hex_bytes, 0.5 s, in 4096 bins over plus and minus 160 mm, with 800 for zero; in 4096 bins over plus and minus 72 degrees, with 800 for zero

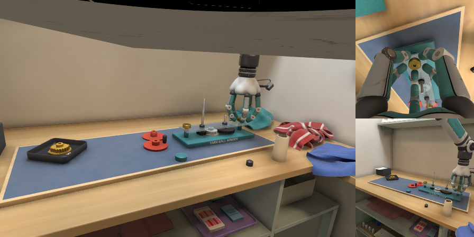R 245 211 800, 0 100 0, -66 0 -75, 35, tips 0 -25 147, 24 -8 146, 15 20 146, -15 21 147, -24 -8 146. Camera 289, 1 27 96, 100 -5 0

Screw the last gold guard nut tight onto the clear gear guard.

8008038027FD80487DE3F80087D8017928268047BE7A380985578E806869827805
